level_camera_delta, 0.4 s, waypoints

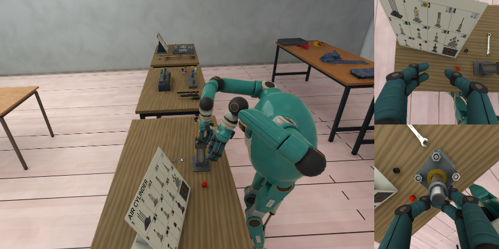R 77 756 1089, -1 100 2, 67 0 74, 0, tips 0 -8 144, 12 12 147, -12 -4 141. L 75 603 778, -42 91 -2, -1 2 100, 30, tips 0 24 146, 12 -23 147, -12 -23 147. Base. Camera 940, -2 51 86, 100 3 0

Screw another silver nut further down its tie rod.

R499499501500533500500t500529481i500472485m500489492 L500500501500500500499t500501500i500500500m500500500 B500500500
